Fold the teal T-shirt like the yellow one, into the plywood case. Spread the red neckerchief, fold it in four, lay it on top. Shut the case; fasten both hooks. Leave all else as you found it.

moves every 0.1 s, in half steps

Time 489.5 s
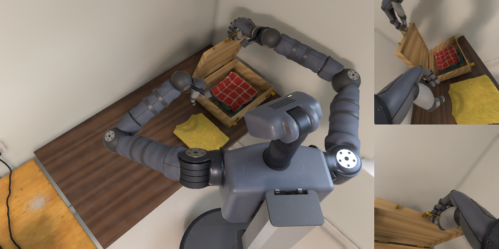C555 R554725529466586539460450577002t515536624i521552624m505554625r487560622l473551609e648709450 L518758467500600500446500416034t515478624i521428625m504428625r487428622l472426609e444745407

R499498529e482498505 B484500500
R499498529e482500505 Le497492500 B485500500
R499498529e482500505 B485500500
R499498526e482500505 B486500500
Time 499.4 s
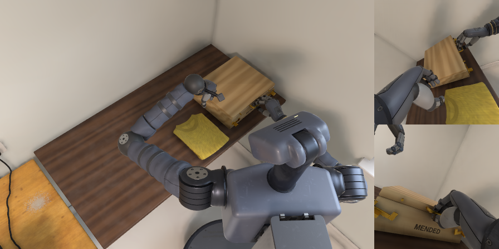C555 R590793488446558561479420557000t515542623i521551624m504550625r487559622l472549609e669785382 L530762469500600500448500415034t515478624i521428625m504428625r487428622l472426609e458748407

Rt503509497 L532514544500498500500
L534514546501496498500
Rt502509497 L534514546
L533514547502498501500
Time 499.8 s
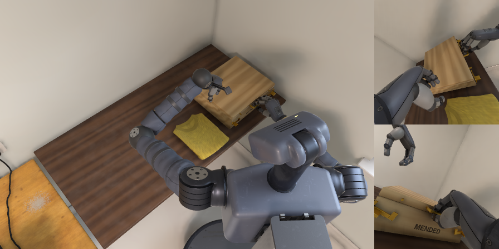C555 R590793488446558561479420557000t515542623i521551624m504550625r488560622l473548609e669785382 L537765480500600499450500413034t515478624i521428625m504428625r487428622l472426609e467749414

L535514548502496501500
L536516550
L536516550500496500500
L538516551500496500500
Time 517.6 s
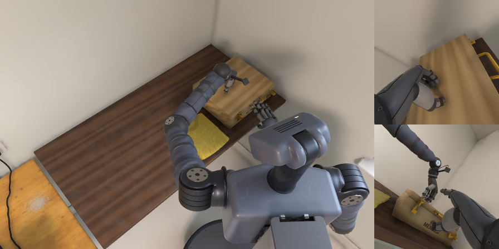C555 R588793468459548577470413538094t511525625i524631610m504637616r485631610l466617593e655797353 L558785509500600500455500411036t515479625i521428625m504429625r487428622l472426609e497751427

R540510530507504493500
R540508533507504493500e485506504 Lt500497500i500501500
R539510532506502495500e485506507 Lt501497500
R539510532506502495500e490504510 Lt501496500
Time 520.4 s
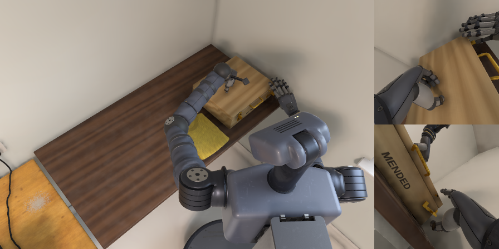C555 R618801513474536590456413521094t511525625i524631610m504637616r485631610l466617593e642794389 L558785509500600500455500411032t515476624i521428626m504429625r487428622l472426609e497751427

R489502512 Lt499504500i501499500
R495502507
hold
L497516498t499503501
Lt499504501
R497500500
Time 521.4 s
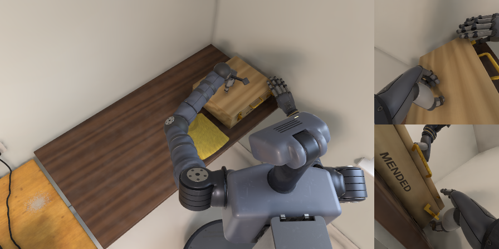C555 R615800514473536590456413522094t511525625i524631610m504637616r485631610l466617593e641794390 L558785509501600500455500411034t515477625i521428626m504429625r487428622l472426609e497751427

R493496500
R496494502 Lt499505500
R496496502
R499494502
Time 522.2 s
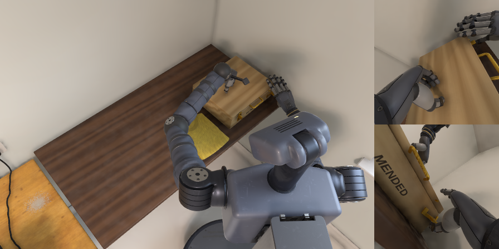C555 R615797514473536589456413522096t512520625i524631610m504637616r485631610l466617593e642794389 L558785509500600500455500411035t515479624i521429625m504429625r487428622l472426609e497751427

R500486500
R500486500 Lt500503501
R498486499
R498488499
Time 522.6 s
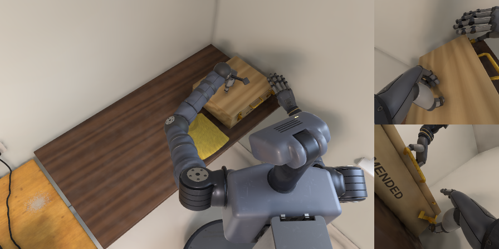C555 R615795514473536590457413522096t512518625i524631610m504637616r485631610l466617593e643794389 L558785509500600500455500411034t514478625i520429625m504429625r487428622l472426609e497751427

R496488499 Li500499500
R494488498
R495488497 Li501499500
R495488497
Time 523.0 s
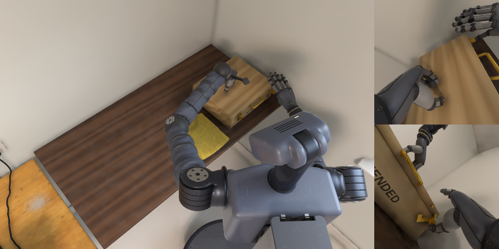C555 R614792514473536590457413522096t510517625i524631610m504637616r485631610l466617593e645793388 L558785509500600499455500411034t515478625i521429625m504429625r487428622l472426609e497751427

R492490497 L497514498t500503500
R492490497
R493490495
R493490495 L497514498
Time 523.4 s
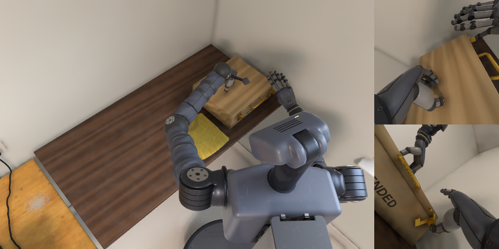C555 R613790513473536590456413522096t509517625i524631610m504637616r485631610l466617593e646794388 L558785509500600500455500411034t515478624i521428625m504429625r487428622l472426609e497751427

R492492494e496502495 Li500500501
R492492494 Lt501503501
R492494494
R492496494
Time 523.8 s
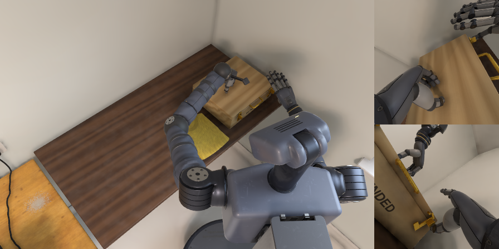C555 R612788512473536590456413522096t508518625i524631610m504637616r485631610l466617593e645794387 L558785509500600500455500411034t515479625i521429626m504429625r487428622l472426609e497751427

R491496496 L497516498t501502500
R491498496
R492500494
R492500494 Lt501501500i500499500
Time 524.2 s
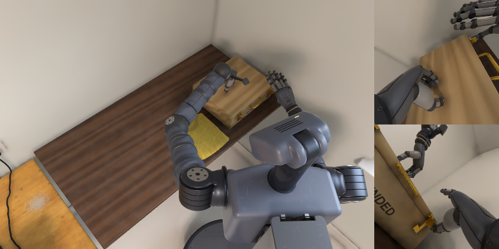C555 R611788511473536590456413522096t507518625i524631610m504637616r485631610l466617593e646794386 L558785509500600500455501411035t515479624i521429626m504429625r487428622l472426609e497751427

hold
hold
R497502500499500502500
Lt501501501
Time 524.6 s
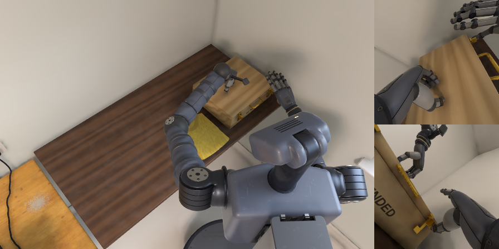C555 R611787510473536590457413522096t507519625i524631610m504637616r485631610l466617593e646794386 L558785509500600500455500411035t515479624i521429626m504429625r487428622l472426609e497751427

hold
R496500499 Lt501500501
R494500498
R494502498
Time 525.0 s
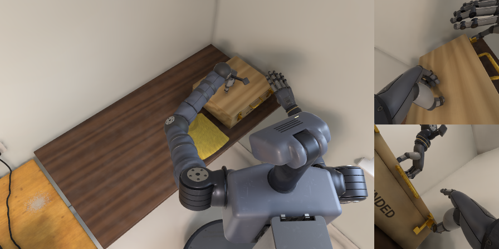C555 R610787510473535590457412522096t507519625i524631610m504637616r485631610l466617593e646794385 L558785509500600500455500411034t515478625i521428626m504429625r487428622l472426609e497751427

Lt501501500
R493502500 Li499500499
hold
R494502498
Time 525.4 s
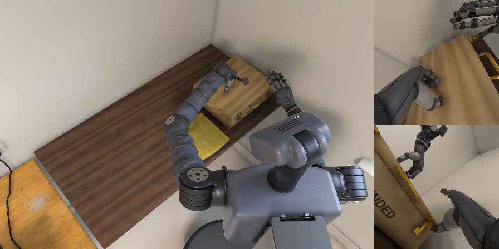C555 R610787510473535590457412522096t506518625i524631610m504637616r485631610l466617593e646794385 L558785509500600500455500411034t515478624i520429625m504429625r487428622l472426609e497751427

hold
Li501500501
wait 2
R502504504 L497512498
R507506507 L497508498
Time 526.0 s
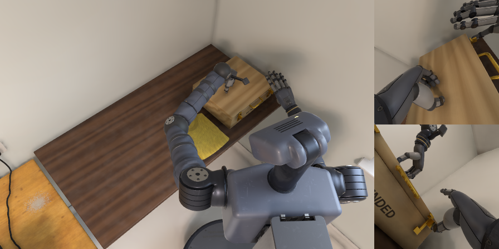C555 R611787511473535590457412522096t508520625i524631610m504637616r485631610l466617593e646794385 L558785509500600500455500411034t515478625i521428626m504429625r487428622l472426609e497751427

R510506507 L497502498
R512504504 L497496498
R513502495 L497490498t500500499
R512500489 L500484497t499499500
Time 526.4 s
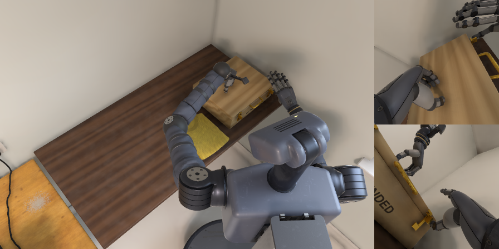C555 R613788510473536589457413522095t511524625i524631610m504637616r485631610l466617593e647794386 L557784509500600499455499411035t516478624i521428626m504429625r487428622l472426609e496751427

R513500485 L500482497
R515498481 L498482499
R515498479 L498484499
R516496477 L498486499
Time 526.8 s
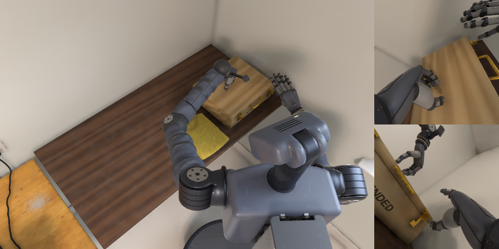C555 R616787506473536589457412522095t511524625i524631610m504637616r485631610l466617593e650794382 L557780508500600499455499411034t515478625i521428626m504429625r487428622l472426609e496750427

R515496479 L498488499
R513494482 L498490499
R506496487 L500494500
hold
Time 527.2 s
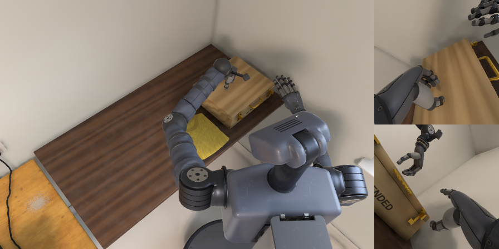C555 R618786503473536589457412522095t511524625i524631610m504637616r485631610l466617593e653794378 L557779508500600499455499411034t515478625i521428626m504429625r487428622l472426609e496749427

R500500500
hold
Rt502482501i499489507m500480508r502479510l504493506 L500500497t500503500i500498500m500497500r500498500l500497500
R500498493499500502500t503464498i497479512m500470509r503480510l506489508 L492492490t500511500i500489500m500489500r500489500l501492500
R501494484496500502500r502483508l505491507 L485482483t500519500i500481500m500482501r500485501l501485500
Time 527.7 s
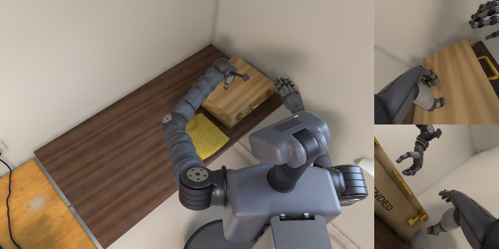C555 R618786502473536589458412523096t513501626i522616619m504613624r487613619l470609599e653794377 L556777507500600500455499411046t515483625i521422626m504422625r487422622l473421610e495749427

R502492477496500502500i498486507r501491504l503495504 L479476474t500525500i500476500m500476500r500480501l500481497
R501492474495502504500t501493498m500497501l501497502 L478474468t500524498i500476498m500475499r500475500l500483495
R499490473495502504500i500496502r500497501 L476472464t500517498m500483499l500488495
R498488472495502504500t501499500 L473470462500500500500l500492496
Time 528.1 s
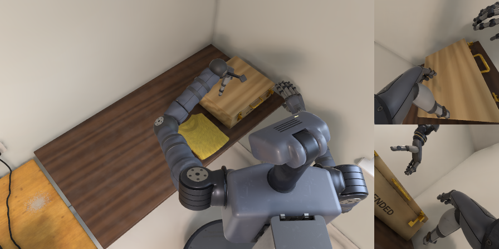C555 R619784496473539588460412527096t515488623i521606624m504607625r487607622l472605602e658794372 L551771500500600500455500411096t515511623i521395624m504395625r487395622l473400605e487749425

R499486470492502504500 L471468458r500496499l499494497
R497484469491502506500 L470468455m500499500
R496484468491502506500 L470470452
R495484469491502506500 L469472449
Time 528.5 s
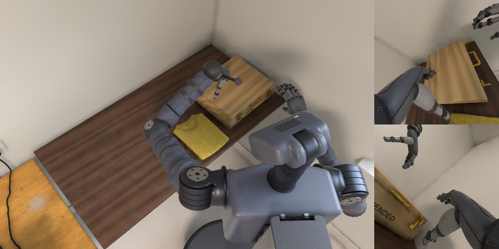C555 R618781489473544586464413533096t515488623i521606624m504607625r487607622l472604602e667790368 L544765489500600500455500411096t515512623i521394624m504394625r487393622l472396602e478749421

R493482471489502505500 L468474448
R492480470489502505500 L468476448500498500500
R492480470489502505500 L469476447e457490478
R489480473488502506500 L470478445
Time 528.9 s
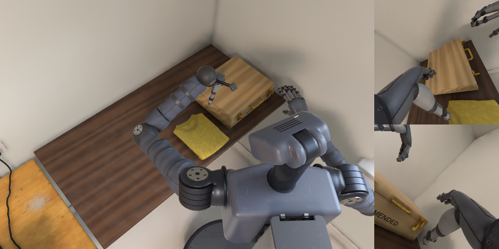C555 R616777483472550582468415541096t515488623i521606624m504607625r487607622l472604602e678782366 L538759478500600501456501410096t515512623i521394624m504394625r487393622l472396602e469748416

R488478475488502506500 L470480445
R488478475488504506500e541456511 L472482446497498500500
R490480476489504505500 L474484450
R490480479489502505500 L475486451500498500500
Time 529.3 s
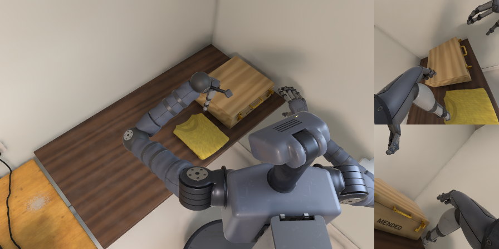C555 R614773477472556578473417549096t515488623i521606624m504607625r487607622l472604602e687773368 L531755466500600500457500410096t515512623i521394624m504394625r487393622l472396602e461747410

R488480482489500505500 L476488454
R487480484489502505500 L479490456
R490482486491502503500 L482492463497498500500
R492488487492500501500 L486492468
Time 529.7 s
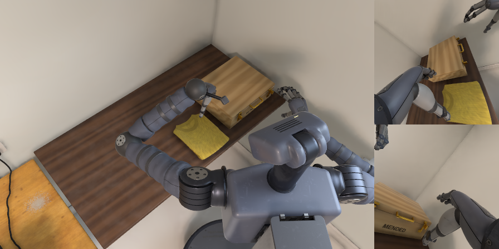C555 R611769473471561574477421556096t515488623i521606624m504607625r487607622l472604602e691767371 L527753457500600500459500409096t515512623i521394624m504394625r487393622l472396602e455746405

R496494492494500501500 L491496482
L497500493500500500500
L500500500
hold
hold
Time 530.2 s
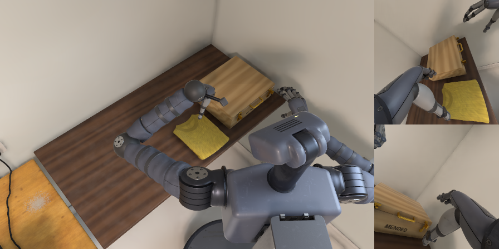C555 R611768473471562573477421557096t515488623i521606624m504607625r487607622l472604602e692766372 L526753455500600500459500409096t515512623i521394624m504394625r487393622l472396602e454746403

R500498500
hold
hold
hold
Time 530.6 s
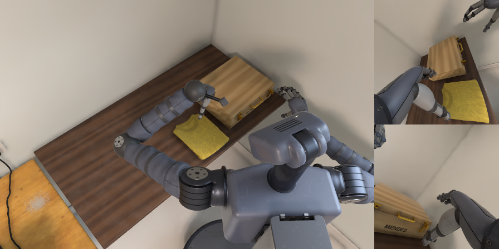C555 R611768473471562573477421557096t515488623i521606624m504607625r487607622l472604602e692766372 L526753455500600500459500409096t515512623i521394624m504394625r487393622l472396602e454746403

hold
hold
hold
hold
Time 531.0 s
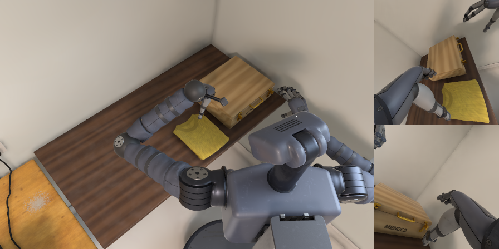C555 R611768473471562573477421557096t515488623i521606624m504607625r487607622l472604602e692766372 L526753455500600500459500409096t515512623i521394624m504394625r487393622l472396602e454746403

done
